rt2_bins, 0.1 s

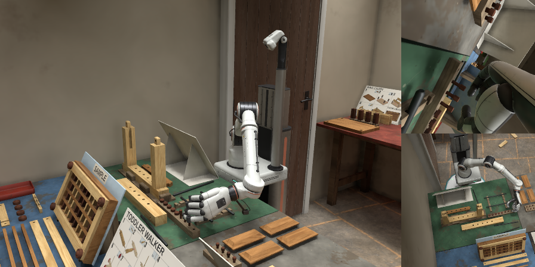R 658 381 852, 49 -84 -24, 84 52 -13, 12, tips 24 43 155, 25 90 157, 9 62 105, -14 57 93, -30 56 84. Base. Camera 1351 1583 1595, -52 -81 -29, -84 54 0

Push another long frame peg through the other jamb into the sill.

0 130 124 122 128 129 129 232 128 128 128 128 128 128 128 128 128 128 128 128 128 128 128 128 128 128
